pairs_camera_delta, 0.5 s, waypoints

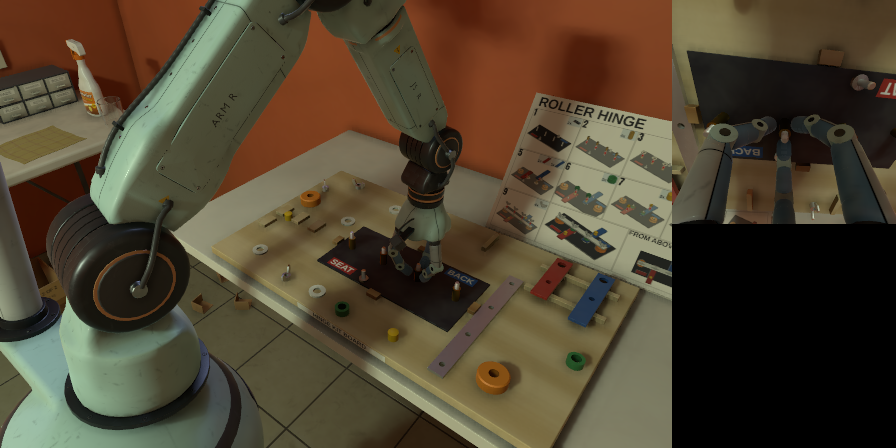R 153 83 915, 2 82 57, -41 -51 75, 21, tips 0 -19 146, 16 9 146, -17 9 146. Base. Camera 650, -4 -82 -57

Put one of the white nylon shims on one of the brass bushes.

position x=-46 y=-26 z=-23 grip=+18 thumb thumb_x=+0 thumb_y=-10 thumb_z=+0 index index_x=+9 index_y=+6 index_z=+0 middle middle_x=-7 middle_y=+4 middle_z=+0 | base forward=+0 left=+0 turn_left=+0.0
